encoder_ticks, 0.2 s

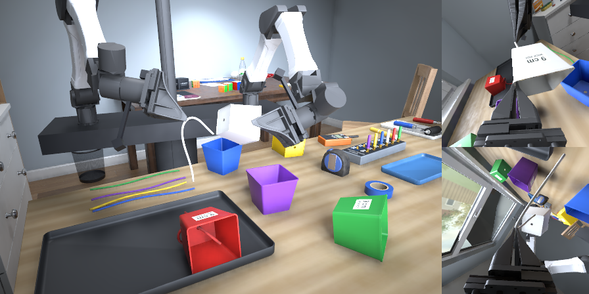R joints 19 19 127 -41 43 -39, 486 -42 200, 38 91 -18, -85 27 -45, 2. L joints -1 40 106 -2 17 100, 496 135 177, 20 -95 -24, -89 -7 -44, 1. Camera 1145 -143 364, -90 26 -34, 29 96 -3
2262,2269,3491,1584,2534,1608,2,2032,2508,3254,2023,2245,3185,1

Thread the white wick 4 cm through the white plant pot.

2261,2255,3516,1534,2524,1627,0,2032,2510,3254,2023,2241,3186,0
